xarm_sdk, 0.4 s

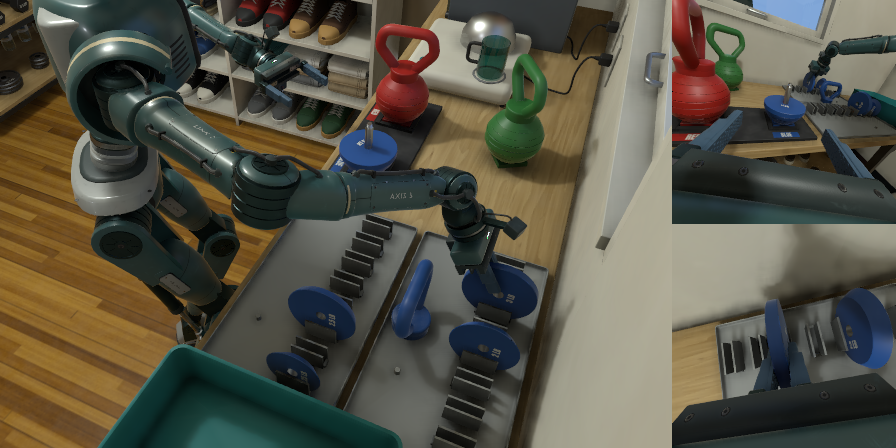R 601 -529 937, 39 -32 -86, -62 -79 1, 14. L 393 80 971, 55 -83 -11, -83 -56 -1, 110. Base. Camera 189 -1044 1712, 17 67 -72, 97 -24 0
right.set_servo_cartesian([600.8, -528.8, 937.3, 179.4, -30.2, -37.8])
right.set_gripper_position(108)
left.set_servo_cartesian([393.0, 80.1, 971.1, -176.2, -83.6, -60.0])
left.set_gripper_position(850)
base.move(0.0, 0.0, 0.0)

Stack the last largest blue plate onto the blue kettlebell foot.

right.set_servo_cartesian([594.7, -513.7, 1015.7, 187.5, -33.3, -44.7])
right.set_gripper_position(0)
left.set_servo_cartesian([391.2, 81.3, 972.1, -175.6, -83.8, -60.7])
base.move(-0.1, -0.1, 0.0)
